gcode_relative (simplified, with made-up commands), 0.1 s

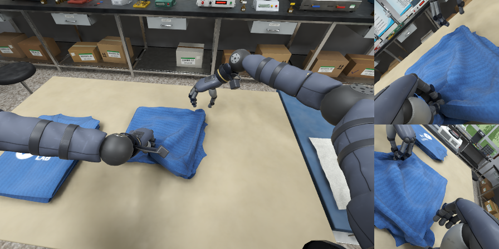R 636 -136 83, 1 3 -100, 23 97 4, 48, tips 15 16 125, 21 78 126, 4 78 126, -13 79 122, -28 80 109. L 465 86 38, 7 -1 -100, -97 23 -7, 0, tips 13 -52 119, 23 -56 126, 3 -59 126, -13 -50 121, -28 -52 110. Base. Head -7 49. Camera 128 -9 546, 66 -8 -75, -12 -99 0

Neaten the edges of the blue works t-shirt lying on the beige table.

T1 G91 G1 X0.0 Y0.0 Z0.0 A0.0 B0.0 C0.0 S47.6
T2 G91 G1 X-0.5 Y0.1 Z-0.1
T2 M100 (thumb) -2.2 18.5 9.0
T2 M100 (index) 0.6 -12.1 4.5
T2 M100 (middle) -0.5 -8.0 2.5
T2 M100 (ring) 0.0 -5.5 0.0
T2 M100 (little) 0.0 -4.1 0.0
